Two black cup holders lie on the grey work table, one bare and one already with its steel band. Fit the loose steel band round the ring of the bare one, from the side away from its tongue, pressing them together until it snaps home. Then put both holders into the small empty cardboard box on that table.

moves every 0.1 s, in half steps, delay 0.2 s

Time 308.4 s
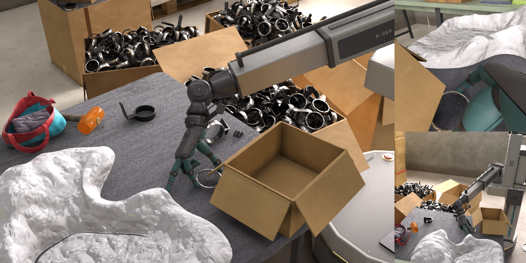C536 R491721506531588465421503439093t516496622i522579623m504650597r491532579l481533572e520672549

R460468566542512534500
R455470572545512530500
R452474575545514530500
R449482578545514530500
R450492581546514529500
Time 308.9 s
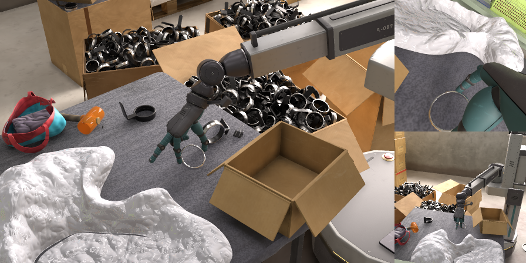C536 R479714525500600499414500450093t517496622i522579623m504650597r491532579l481533572e525660549

R448500579548514527500
R449504578549514526500
R450508573549514523500
R454510569549514523500
R458512561550512524500
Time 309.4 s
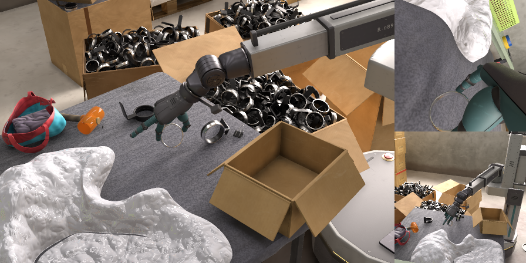C536 R465714546480589541408498460093t517496622i522579623m504650597r491532579l481533572e523663546

R463516553551512523500
R469518542551514520500
R475518529548514517500
R489514507531508513500
R502514488
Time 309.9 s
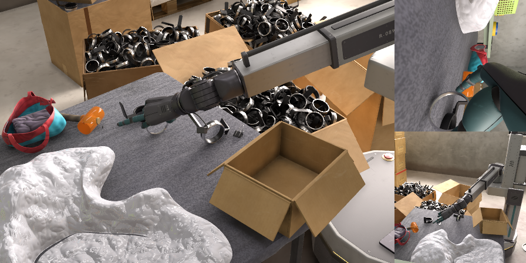C536 R456716559473561574405496469093t517496622i522579623m504650597r491532579l481533572e518678539

R508512481
R508512478
R508510478
R507510477
R508510478497500497500
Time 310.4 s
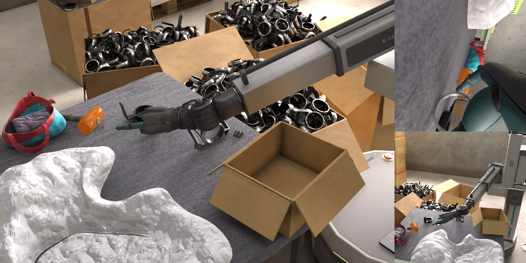C536 R457719555473553580405495471093t517497622i522579623m504650597r491532579l481533572e519683533

R508510481493500496500
R506510484488500495500
R505512485487500497500
R505512488487500497500
R503510490485500495500
